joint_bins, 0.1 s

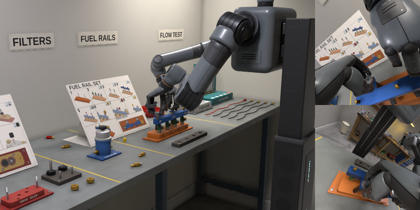R joints 67 24 -74 60 109 -93 -118, 529 -51 121, 0 1 -100, -96 29 0, 22, tips 17 28 123, 25 67 125, 6 65 125, -13 40 66. L joints 19 28 -51 107 -1 -81 70, 527 79 121, -1 -1 -100, -99 -17 1, 22, tips 16 -27 124, 25 -65 125, 6 -66 125, -13 -40 67. Torso joints 827. Base. Camera -551 1517 544, 59 -78 -21, -80 -60 0

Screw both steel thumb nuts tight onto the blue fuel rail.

134 119 118 122 122 119 99 48 128 127 128 128 129 127 128 128 128 128 128 128 130 113 131 115 118 107 152 47 128 129 128 128 128 128 128 129 128 128 128 128 128 128 128 128
